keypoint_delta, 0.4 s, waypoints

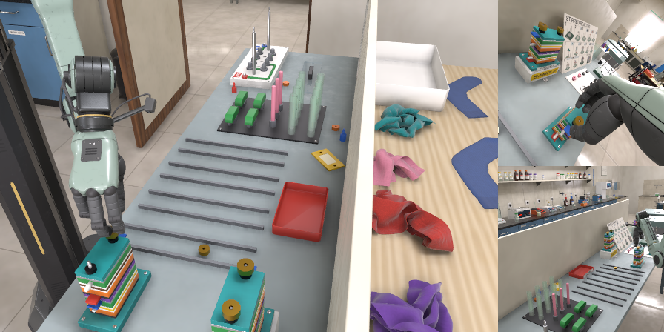R -257 533 572, 1 100 0, 7 0 -100, 40, tips 19 26 149, 31 85 150, 8 86 150, -13 49 79. Base. Camera 731, -1 59 81, 100 1 0

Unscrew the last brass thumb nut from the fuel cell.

R486500493506500495494500504t500500500i500499500m500499500r500500500 B500500500
